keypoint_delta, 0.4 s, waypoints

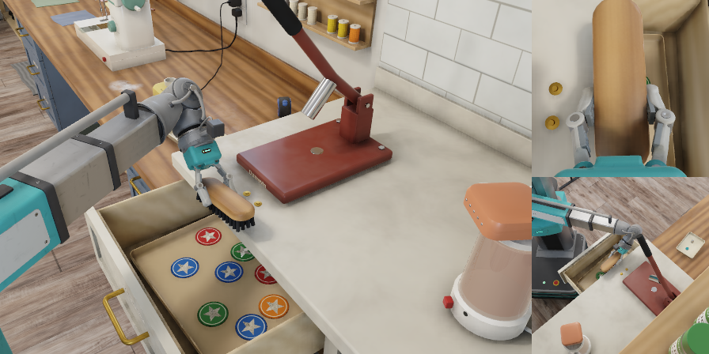R -84 554 709, 39 66 -64, -79 -11 -60, 41. Camera 1497, 0 58 81, 100 0 0

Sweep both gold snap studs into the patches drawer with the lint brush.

R554501537493497494508499505
